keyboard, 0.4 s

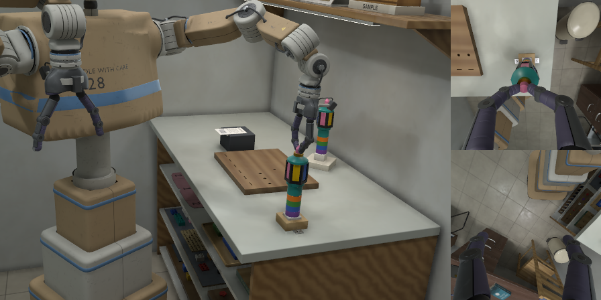R -309 347 1017, 0 100 0, 66 0 75, 126, tips 0 -74 146, 0 74 147. L 228 460 1337, -6 100 2, 32 4 -95, 9, tips 0 10 144, 0 -16 145. Base. Camera 701, 2 34 94, 100 -5 0

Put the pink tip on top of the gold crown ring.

L> z8 thumb 0 36 20 index 0 -50 32
